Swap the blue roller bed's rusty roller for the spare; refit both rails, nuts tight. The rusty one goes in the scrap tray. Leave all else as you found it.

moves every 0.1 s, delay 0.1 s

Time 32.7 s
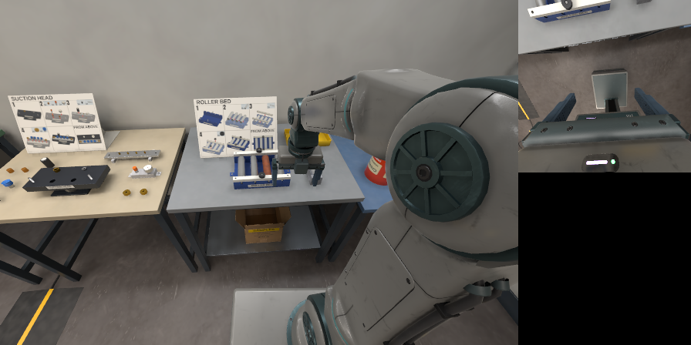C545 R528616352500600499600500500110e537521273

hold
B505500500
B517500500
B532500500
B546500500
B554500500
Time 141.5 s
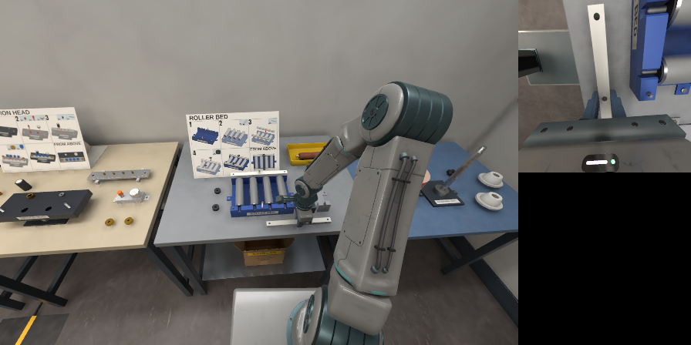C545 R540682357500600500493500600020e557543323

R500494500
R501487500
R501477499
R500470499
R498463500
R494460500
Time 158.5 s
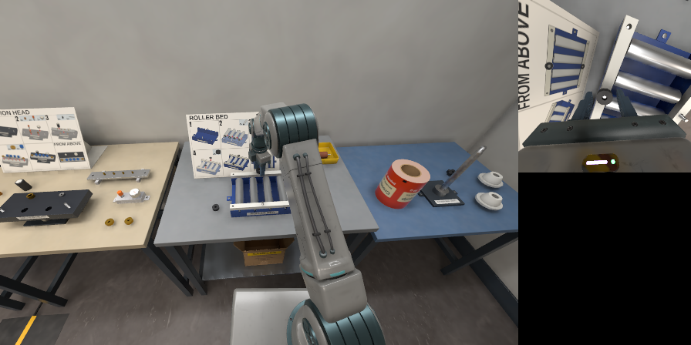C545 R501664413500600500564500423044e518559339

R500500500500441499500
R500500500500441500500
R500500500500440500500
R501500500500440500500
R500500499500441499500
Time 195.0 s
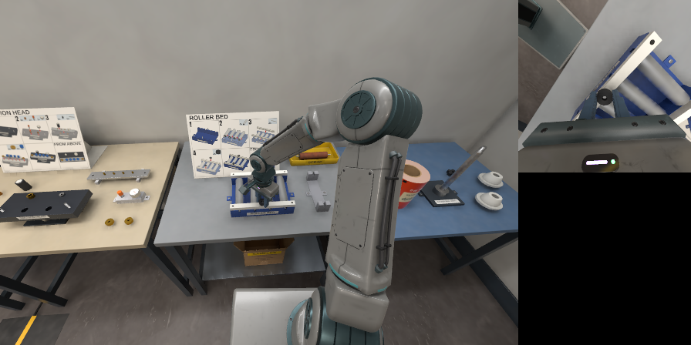C545 R504664369500600500433500574027e548542324

R500500500500558500500
R500500500500558501500
R500500500500558501500
R500500500500558501500
R500500500500558501500
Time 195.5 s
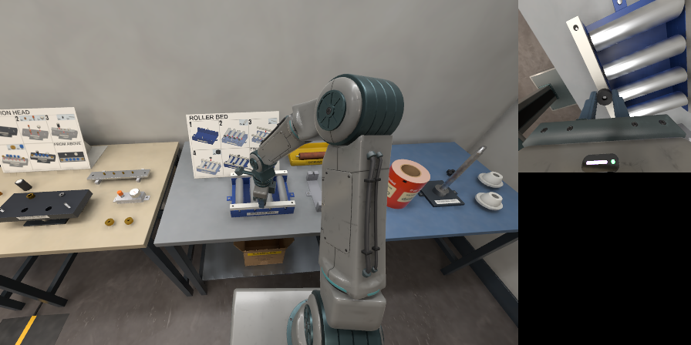C545 R504664369500600500533500595027e537539321

R500500500500559501500e486497494
R500500499500559501500
R500500499500558501500
R500500499500558501500
R500500499500558501500
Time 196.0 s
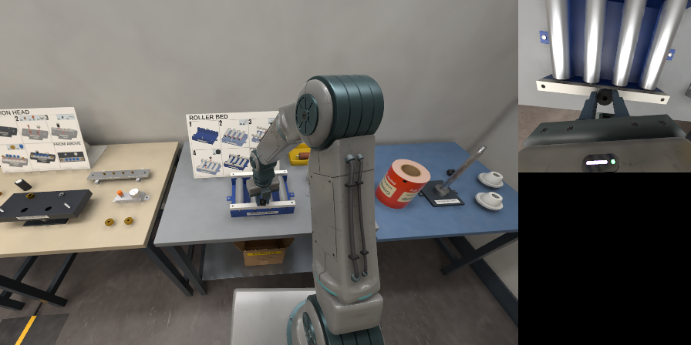C545 R505664369500600500600500506027e526537317

R500500499500558501500
R500500499500558501500
R500500499500558501500
R500500499500559501500
R500500499500559501500
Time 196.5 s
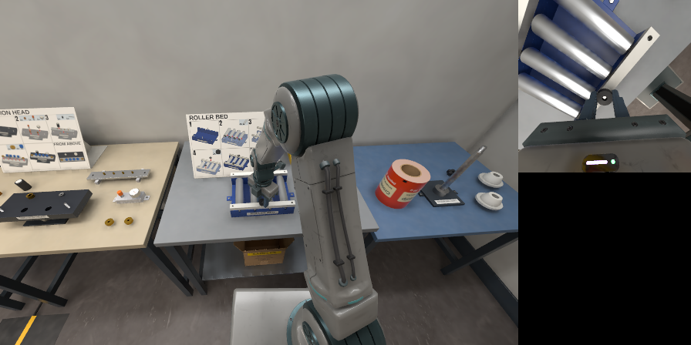C545 R505664369501600500563499422027e519537315

R500500500500558501500
R500500500500558501500
R500500500500554501500
R500500500501535501500
hold
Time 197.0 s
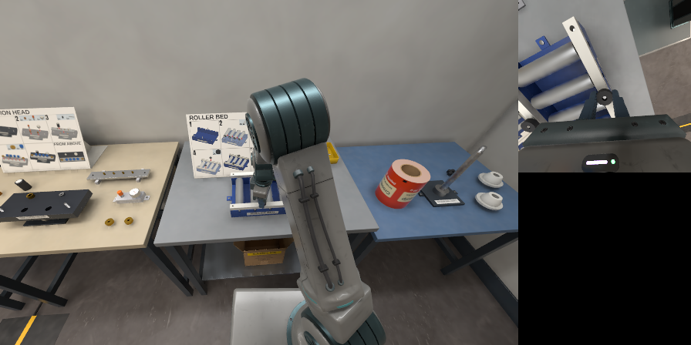C545 R505664369500600500467500406027e510538312

hold
R500500500500500500500
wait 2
R500500500500498500517
R500500500500493500500
R500500500501474500500
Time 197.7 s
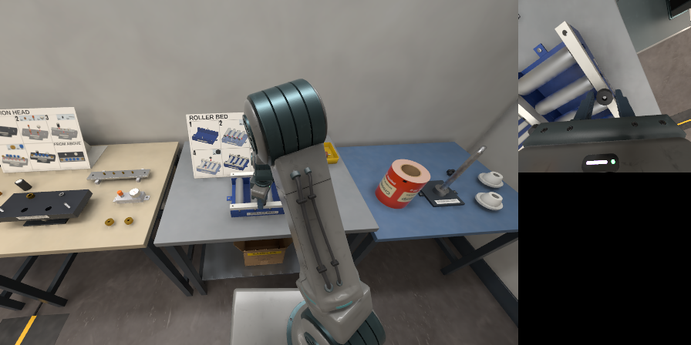C545 R505664369500600500467500406044e509538312

R500500500501454500500
R500500500500443500500
R500499500500442500500
R500499500500442500500
R500500500500442500500
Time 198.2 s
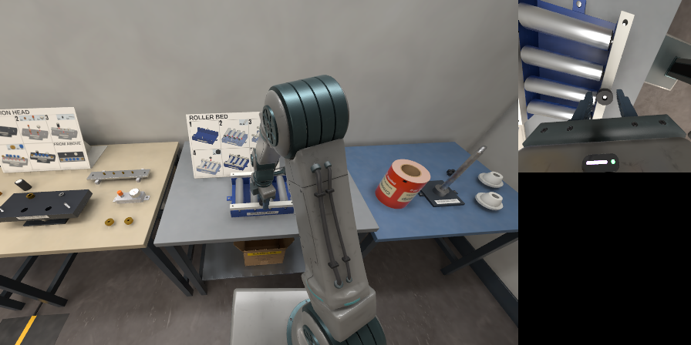C545 R504664369500600500558500418044e517537314

R500500500500442499500
R500500500500442499500
R500500499500441500500e521500507
R501500500500441500500
R501500500500442500500
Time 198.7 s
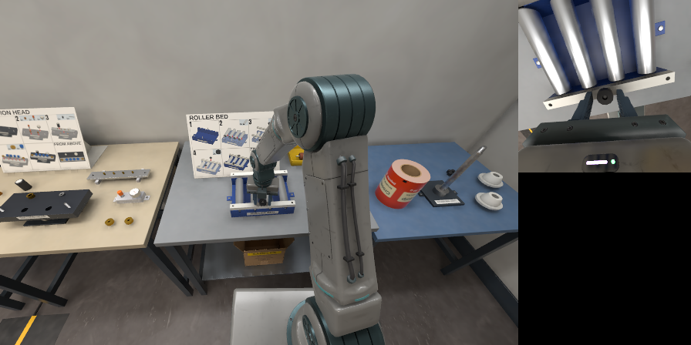C545 R504664369500600500599500512044e527537317

R500500500500442500500
R500500500500442500500
R500500500500442499500
R500500500501442499500
R500500500500442500500
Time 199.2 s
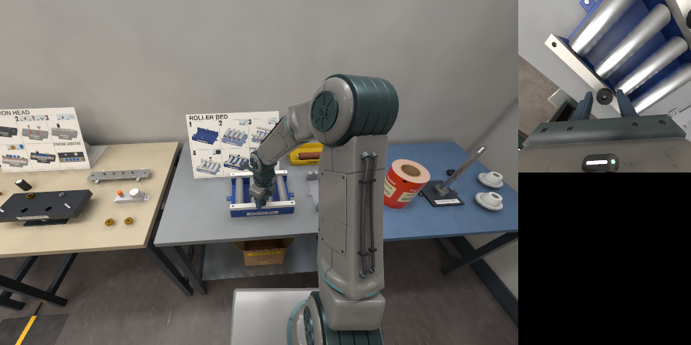C545 R504664369500600500547500588044e534538320

R500500500500442500500
R500500500500442500500
R500500499500442499500
R500500500500442499500
R500500500500442500500
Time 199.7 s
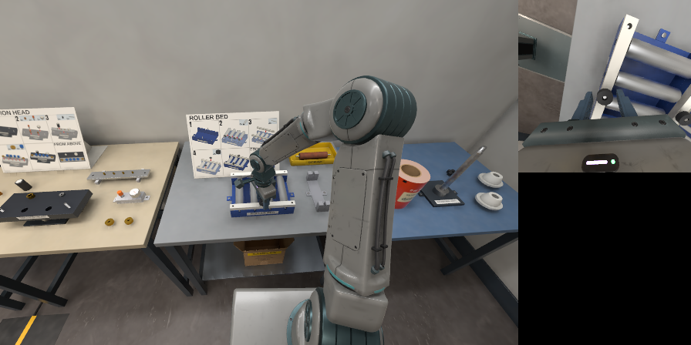C545 R504664369500600500446500584044e544541323

R500500500500442500500
R501500500500442500500e525512509
R500500500500445500500
R500500500500465500500
hold
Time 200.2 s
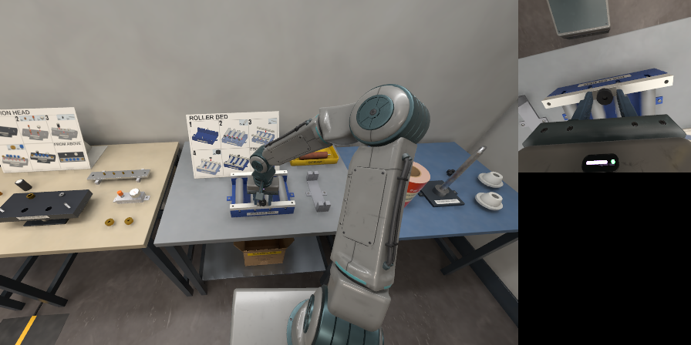C545 R504664369500600500400500499044e556546328

hold
R500500500
R500500500500500500460
R500500500500502500460
R500500500500507500460
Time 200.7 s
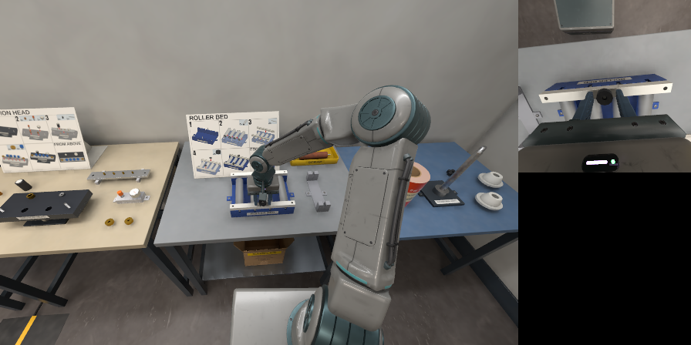C545 R504664369500600500400500495029e557547328

R500500500500526500500
R500500500500546501500
R500500500500556501500
R500500500500558501500
R500500500500559500500
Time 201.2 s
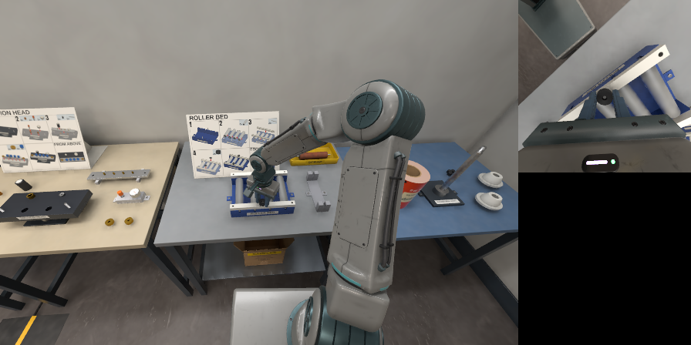C545 R504664369500600500425500566029e548542325

R500500500500559500500
R500500500500558501500
R500500500500558501500
R500500500500558500500
R500500500500558500500
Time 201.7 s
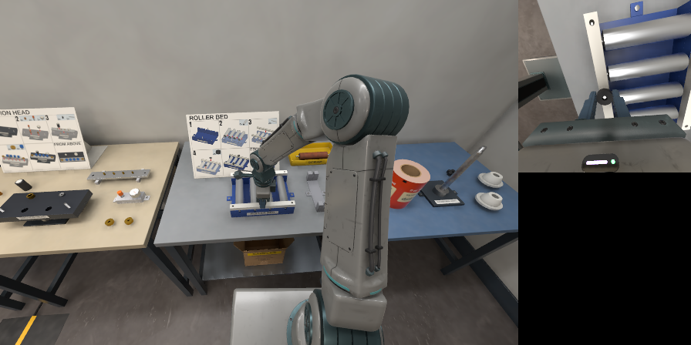C545 R504664369500600500512500599029e540539322

R500500500500558500500
R500500500500559501500
R500500500500559501500
R500500500500558500500
R500500499500558501500
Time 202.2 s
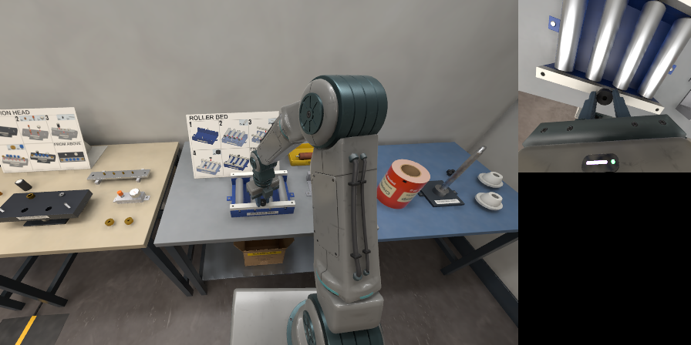C545 R504664369500600500593500537029e530537318

R500500499500558501500
R500500499500558501500
R500500499500558501500
R500500499500558501500
R500501500500558501500
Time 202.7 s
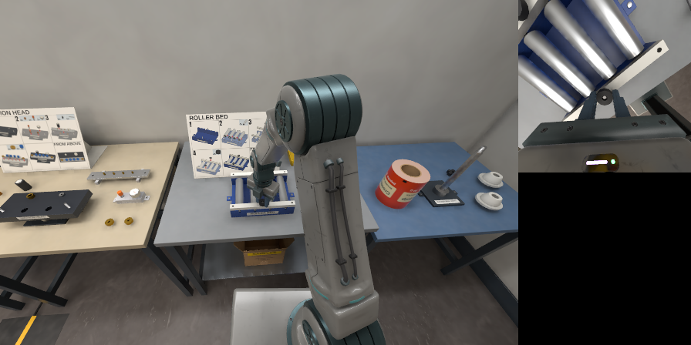C545 R505664369501600500571500429029e518537315

R500501500500559501500
R500501500500559501500
R500501500500558501500e487502496
R500501500500554501500
R500501500500535501500
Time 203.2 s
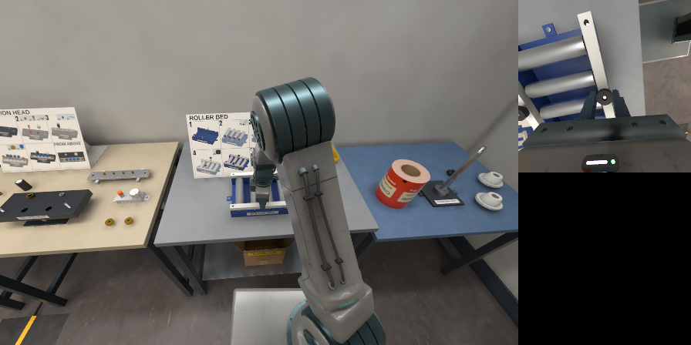C545 R505664369500600500483500402029e511538313

hold
hold
R500501500500500500500
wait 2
R500501500500498500515
R500501500500492500500
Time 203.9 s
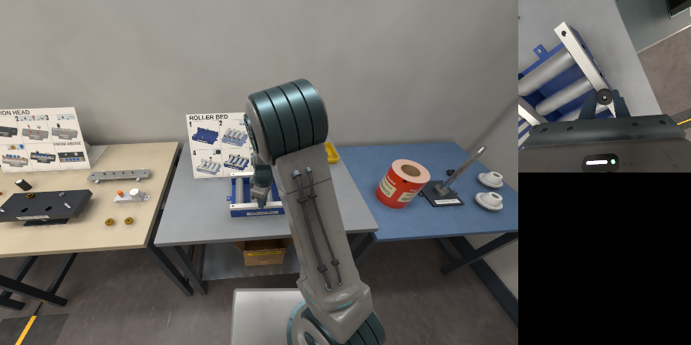C545 R505664369500600500462500407029e509538312

R500500500500473500500
R500499500500454500500
R500499500500444500500
R500500500501442500500
R500500500501441500500
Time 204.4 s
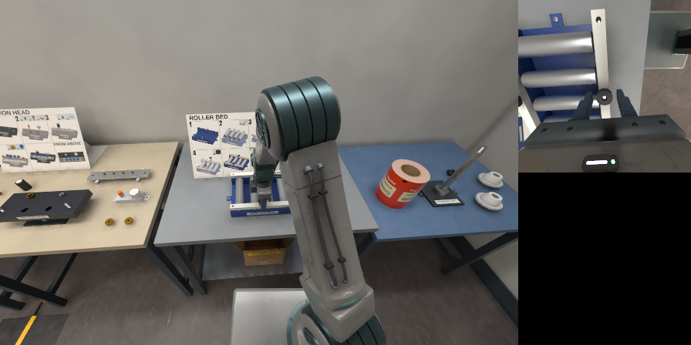C545 R504664369500600500529500404044e516537314

R500500500500441500500
R500500500500442499500
R500500500500442499500
R500500500500442500500
R501500500500442500500
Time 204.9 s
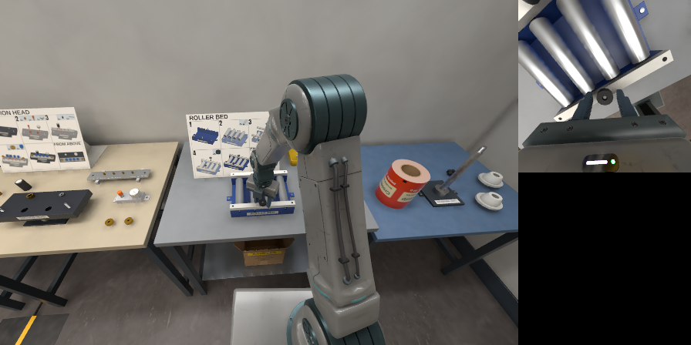C545 R504664369500600500595500469044e523537316

R501500500500442500500
R500500500500442499500
R500500500500442499500
R500500500500442500500
R500500500500442500500e522504507
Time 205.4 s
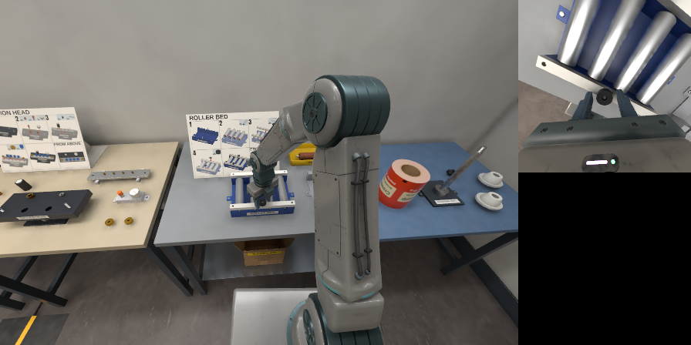C545 R504664369500600500573500568044e532538319

R500500500500442500500
R500500500500442500500
R500500500500442499500
R500500500500442499500
R500500500500441500500
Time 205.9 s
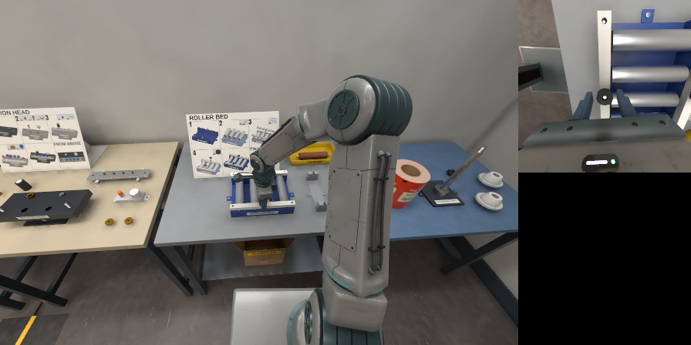C545 R504664369500600500475500597044e542540323

R500500499500442500500
R500500500500442500500
R500500500500442500500
R501500500500446500500
R500500500501465500500
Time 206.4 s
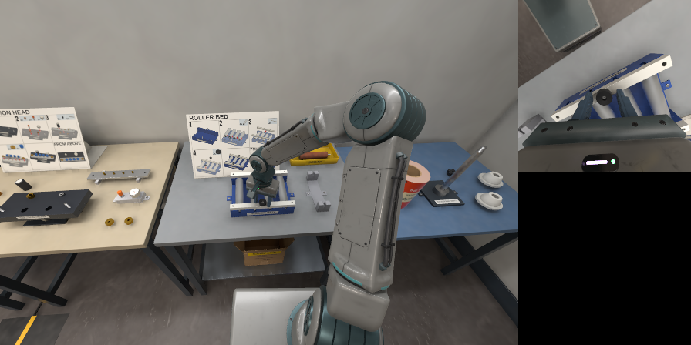C545 R504664369500600500401500515044e555546328

hold
R500500500500498500500
hold
hold
R499500500500502500460
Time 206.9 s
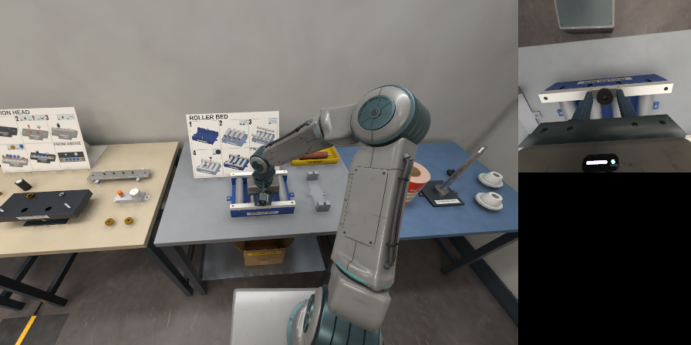C545 R504664369500600500400500494044e556547328

R499500500500507500460
R500500500500526500465
R500500499500546501500
R500500499500557501500
R500500499500559501500
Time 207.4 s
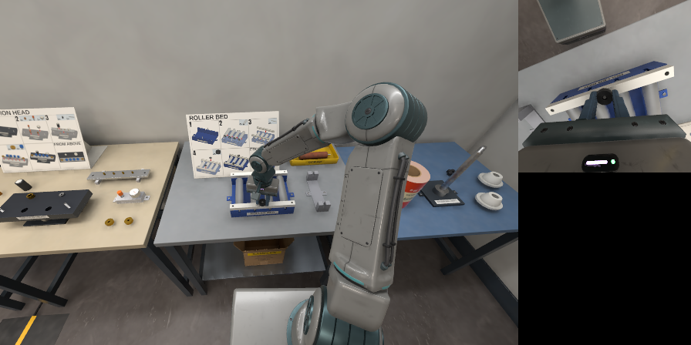C545 R504664369500600500408500540027e550543326

R500500500500559501500
R500500500500558501500
R500500500500558501500
R500500500500558501500
R500500500500558501500
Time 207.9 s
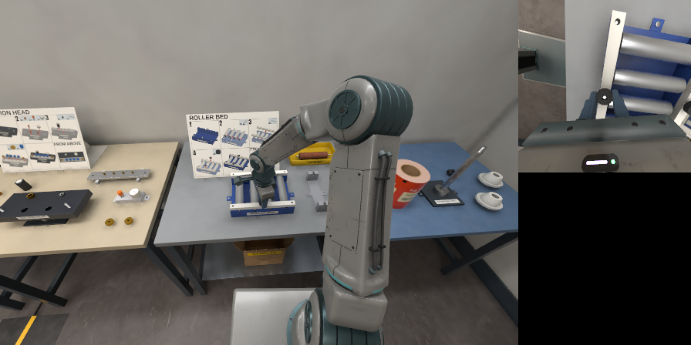C545 R504664369500600500491500600027e539539322

R500500500500559501500
R500500500500559501500
R500500500500558501500
R500500500500558501500
R500500500500558501500
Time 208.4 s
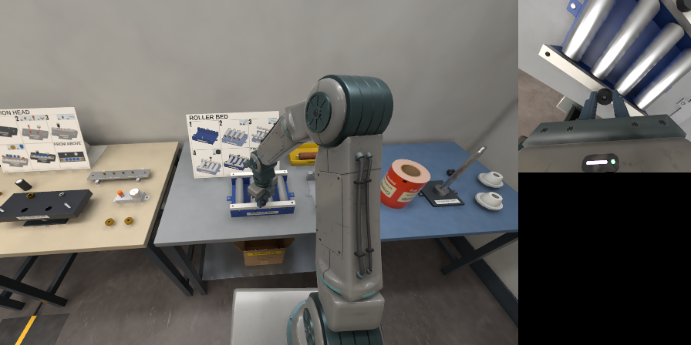C545 R505664369500600500576500565027e531538319

R500500500500558501500
R500500500500558501500e487499495
R500500500500559501500
R500500500500559501500
R500500500501558501500
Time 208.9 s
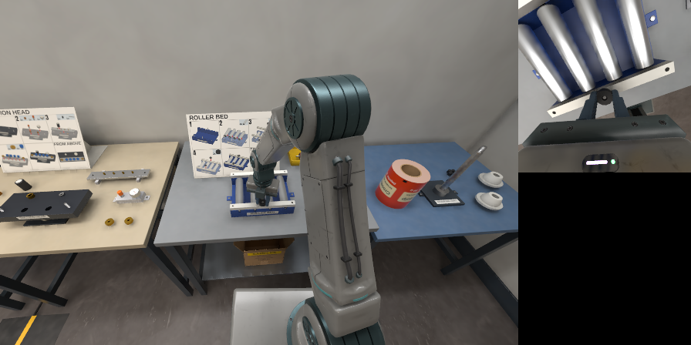C545 R505664369500600499593499464027e523537316

R500500500501558501500
R500500500500558501500
R500500500500558501500
R500500500500558500500
R500500500500555500500
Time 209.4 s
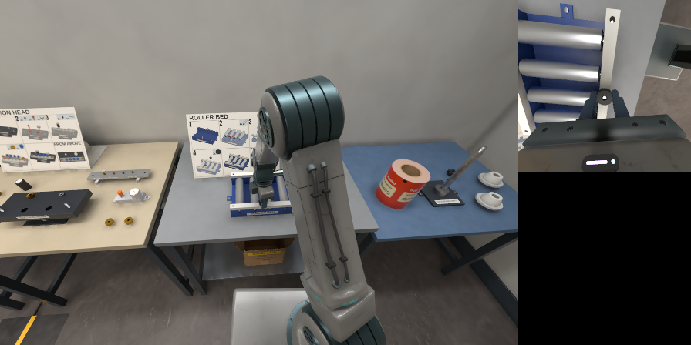C545 R505664369500600500504500400027e511538313

R500500500500535500500
R500500500500513500500
hold
hold
R500500500500498500517
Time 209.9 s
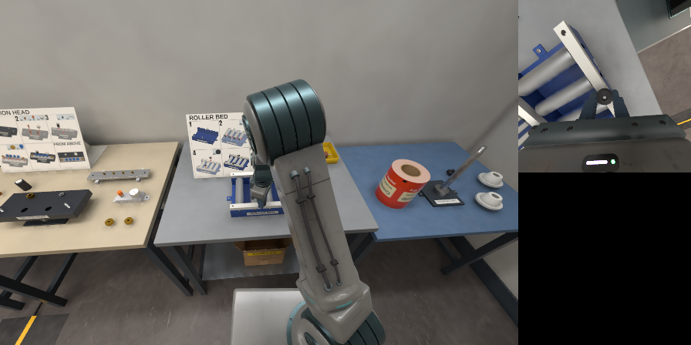C545 R505664369500600500462500407027e509538312

R500500500500493500500
R500500500500474500500
R501500500501453500500
R501500500501443500500
R500500500500442500500
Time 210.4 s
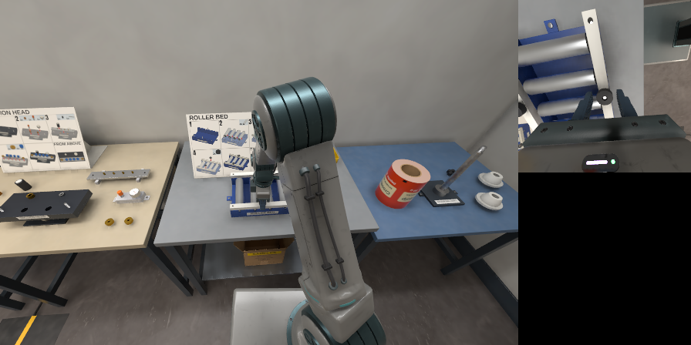C545 R505665369500600500519500402044e514537313

R500500500500442500500
R500499500500442500500
R500499499500442499500
R500500500500442499500
R500500500500441500500e521501508
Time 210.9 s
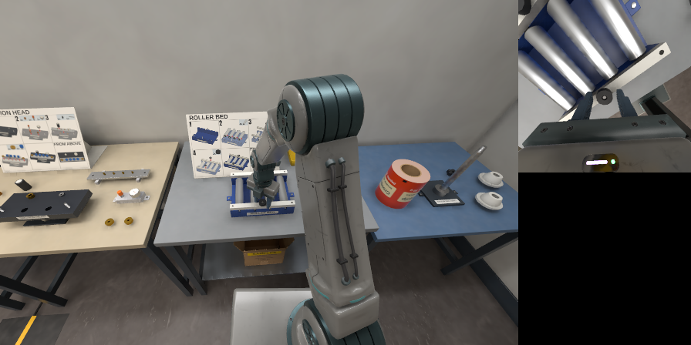C545 R504664369500600500595500469044e523537316

R501500500500442500500
R501500500500442500500
R499500500500442499500
R500500500500442499500
R500500500500442500500
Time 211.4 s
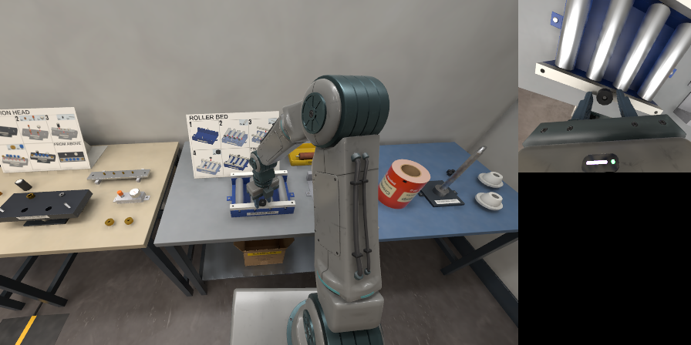C545 R504665369500600500580500560044e531538319

R500500500500442500500
R500500500500442500500
R500500499500442500500
R500500500500442500500
R500500500500442499500
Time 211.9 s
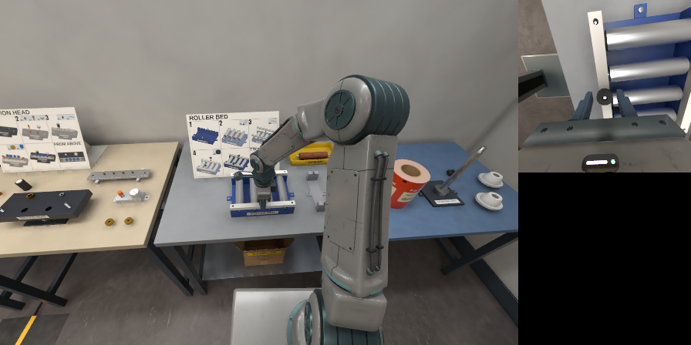C545 R504665369500600500476500597044e542540323

R500500500501441499500
R500500499500441500500
R501500500500442500500e525512509
R501500500500442500500
R500500500500446500500
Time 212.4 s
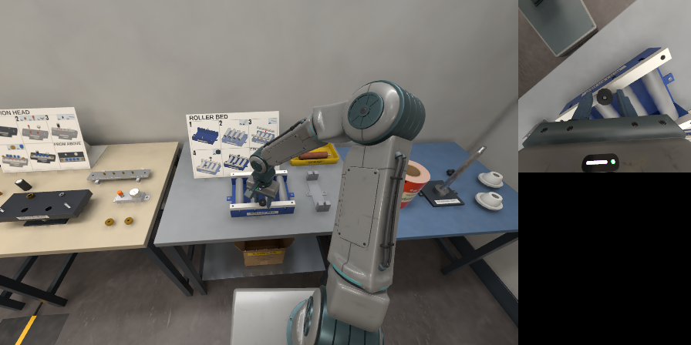C545 R504665369500600500403500525044e554545327

R500500500500466500500
R500500500500487500500
hold
hold
R500500500500502500460
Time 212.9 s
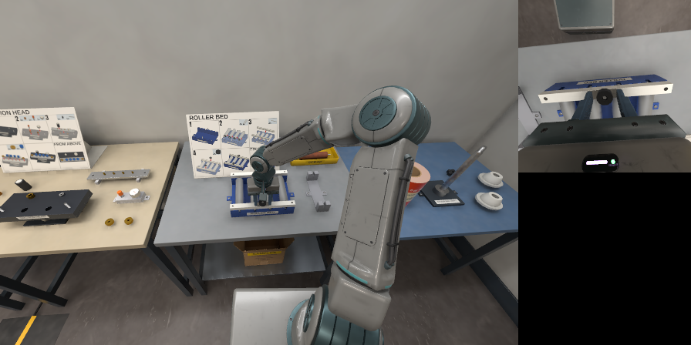C545 R504664369500600500400500494044e557547328

R500500500500507500460
R500500500500527500465
R500500500500547500500
R500500500500557500500
R500500500500559501500
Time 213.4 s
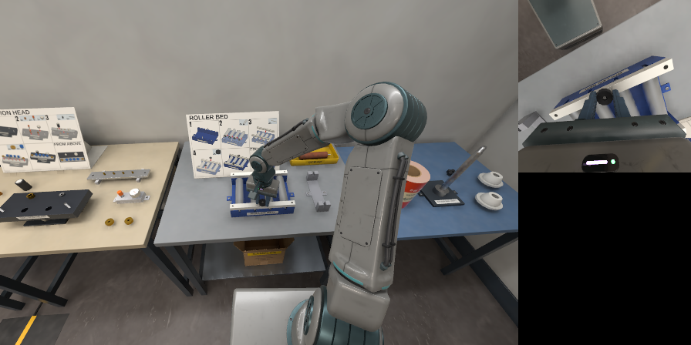C545 R504665369500600500408500540029e553545327

R500500500500559501500
R500500500500559501500
R500500500500559501500
R500500500500559500500
R500500500500559500500
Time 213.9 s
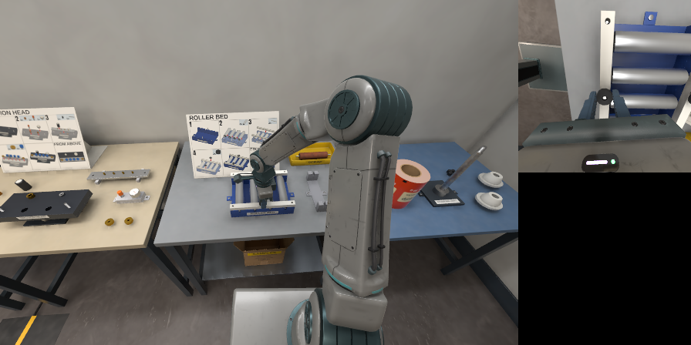C545 R504665369500600500492500600029e542540323

R500500500500559500500
R500500500500559500500
R500500500500559501500
R500501499500559501500
R500501499500559501500
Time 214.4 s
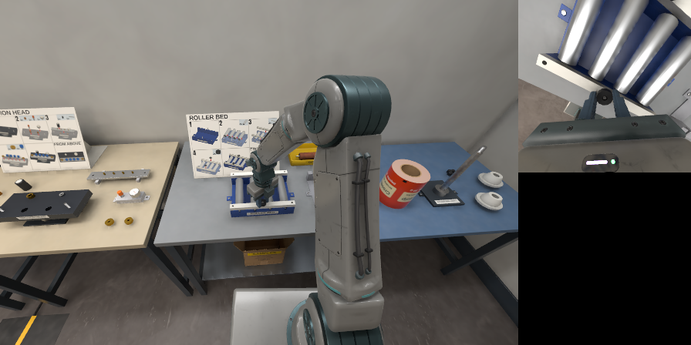C545 R504665369500600500584500554029e531538319

R500501499500559501500
R500501499500559501500
R500501499500559501500
R500501499500559501500
R500501499500559501500
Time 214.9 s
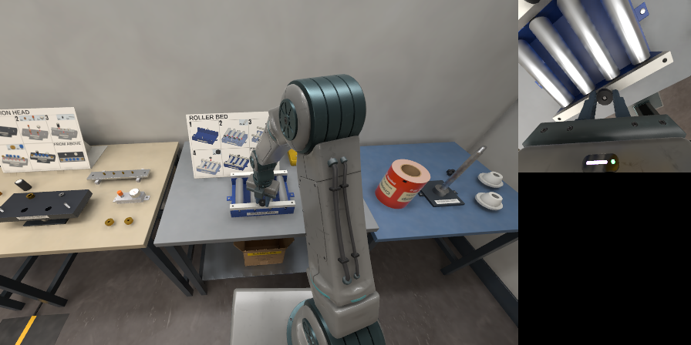C545 R505665369501600500581500442029e520537315

R500501499500559501500
R499501499500559501500
R499501500500559501500
R499501500500559501500
R499501500500558501500e487502496
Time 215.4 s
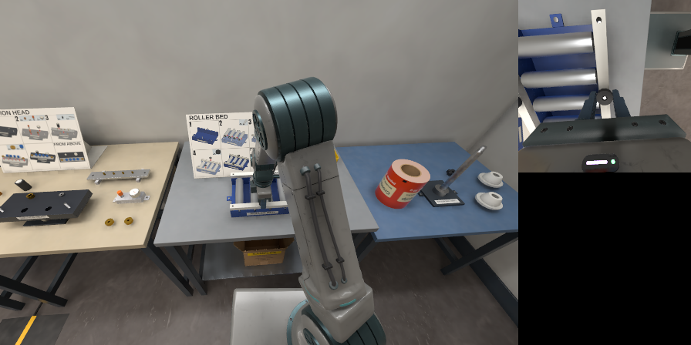C545 R505665369501600500498500400029e512538313

R499501500500552501500
R499501500500544501500
R500501500500535500500
R501501499500526500500
R500501499500515500500
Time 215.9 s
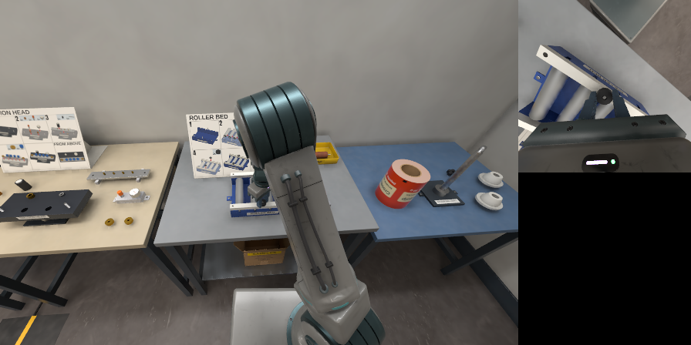C545 R505665369500600500424500435027e505539311

hold
hold
R500501499500499500517
R500501499500494500500
R500501500500479500500
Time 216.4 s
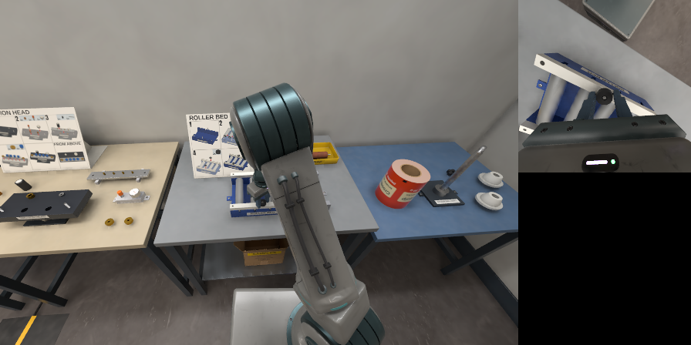C545 R504665369500600500422500438044e504539311

R501500501500465500500
R501499500500457500500
R500499500500456500500
R500499500500456499500
R500500500500459500500
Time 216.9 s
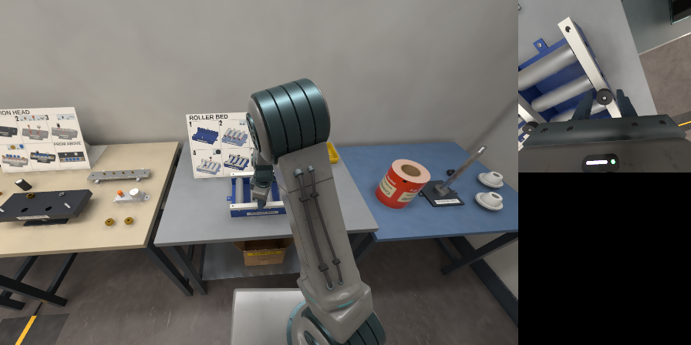C545 R505665369500600500485500401044e511538313

R500500500500474500500
R500500500500490500500
hold
hold
R501500500500502500460
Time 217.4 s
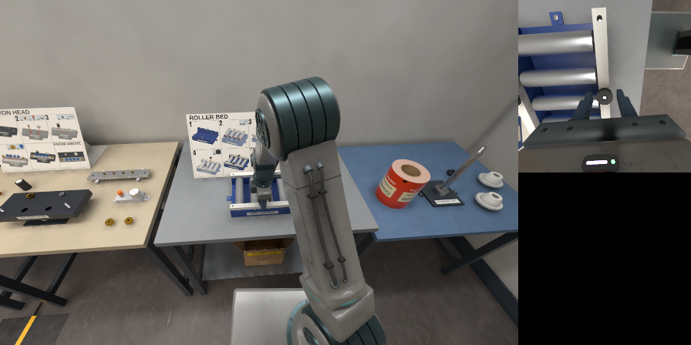C545 R504665369500600500509500400044e513538314

R500500500500506500460
R500500500500517500460
R500500500500528500490
R500500500500533500490
R500500500500535500490
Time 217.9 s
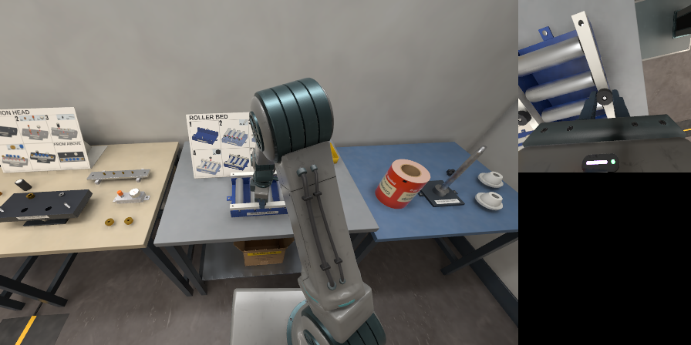C545 R504665369500600500475500403027e510538313

R500500500500538500500
R500500500500540500500
R500500500500536500500
R500500499500529500490
R500500499500517500490
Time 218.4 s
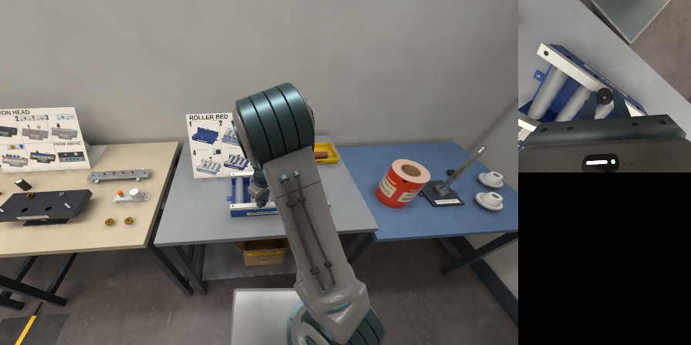C545 R504665369500600500425500434029e504539311

R501500499500507500490
hold
hold
hold
hold
R500500500500499500515
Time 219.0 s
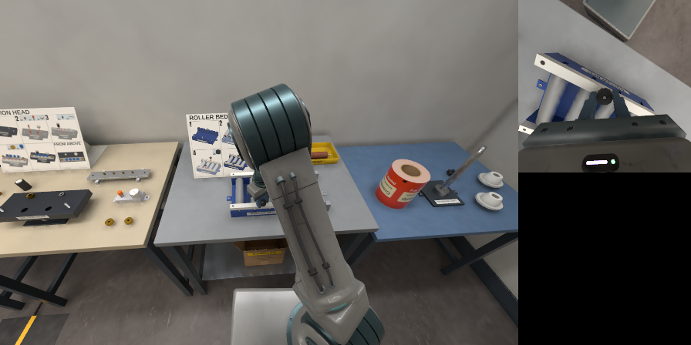C545 R505665369500600500421500438029e504539311

R500500500500494500500
R500500500500477500500
R500500500500458500500
R501500500500448500500
R500499500501446500500
